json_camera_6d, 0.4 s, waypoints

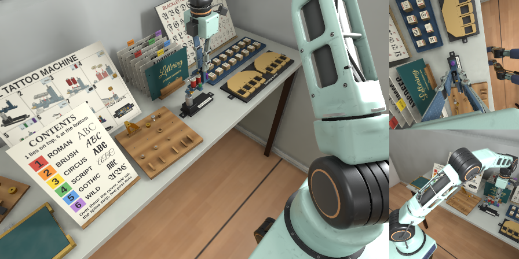R 28 -234 864, 5 65 76, 72 51 -48, 17. Base. Camera 682, -5 -65 -76
{"arm": {"position": [0.028, -0.234, 0.864], "rotation": [0.694, -0.570, 0.439, 0.718, 0.505, -0.478], "gripper": 0.017}, "base": [0.000, 0.000, 0.000]}

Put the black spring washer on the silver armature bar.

{"arm": {"position": [0.028, -0.237, 0.861], "rotation": [0.694, -0.570, 0.439, 0.718, 0.506, -0.478], "gripper": 0.029}, "base": [0.000, 0.000, 0.000]}
